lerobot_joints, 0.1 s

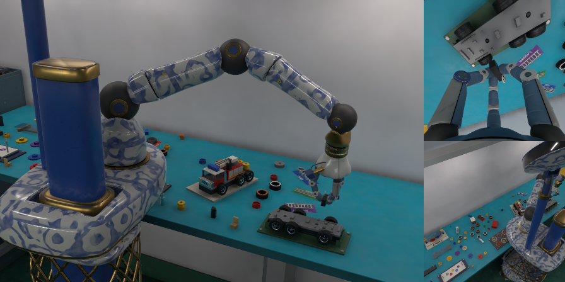R joints 62 63 -41 66 48 68 -131, 174 -577 106, 13 4 -99, 90 41 14, 6, tips 0 -10 144, 17 7 147, -6 1 145. Torso joints 587. Base. Camera -1038 -637 757, 88 29 -39, 33 -94 2
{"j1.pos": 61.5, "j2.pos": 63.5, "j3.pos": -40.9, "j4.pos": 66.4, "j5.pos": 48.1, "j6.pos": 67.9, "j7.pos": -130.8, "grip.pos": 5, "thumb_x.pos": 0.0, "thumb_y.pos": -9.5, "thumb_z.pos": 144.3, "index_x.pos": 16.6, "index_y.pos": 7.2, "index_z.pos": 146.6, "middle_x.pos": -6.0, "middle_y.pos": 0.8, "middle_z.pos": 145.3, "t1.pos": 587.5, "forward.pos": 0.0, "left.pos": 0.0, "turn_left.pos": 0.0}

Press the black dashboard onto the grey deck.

{"j1.pos": 67.6, "j2.pos": 67.2, "j3.pos": -40.1, "j4.pos": 58.8, "j5.pos": 47.7, "j6.pos": 70.1, "j7.pos": -131.6, "grip.pos": 0, "thumb_x.pos": 0.0, "thumb_y.pos": -0.6, "thumb_z.pos": 140.3, "index_x.pos": -2.0, "index_y.pos": -2.9, "index_z.pos": 136.5, "middle_x.pos": 8.0, "middle_y.pos": -0.3, "middle_z.pos": 138.2, "t1.pos": 587.4, "forward.pos": -0.1, "left.pos": 0.1, "turn_left.pos": 0.0}
